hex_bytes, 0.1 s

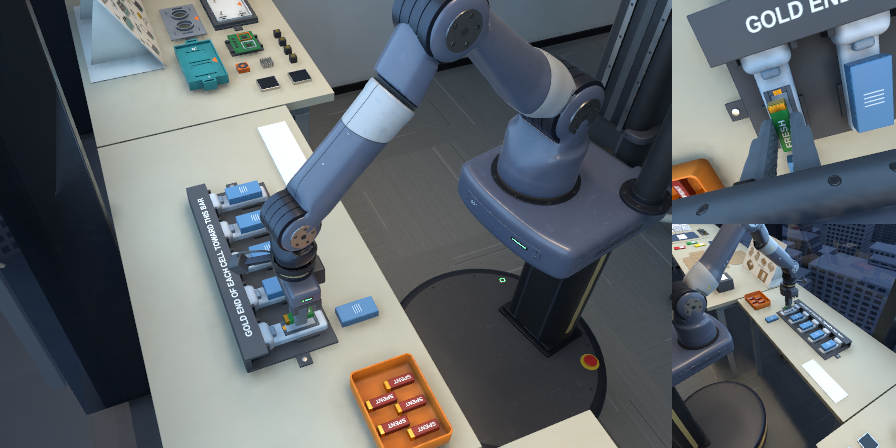R -60 872 625, 1 100 1, -37 0 93, 15. Base. Camera 933, 0 73 69, 100 0 0

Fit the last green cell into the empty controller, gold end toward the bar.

7F580D849800800800E89800800800
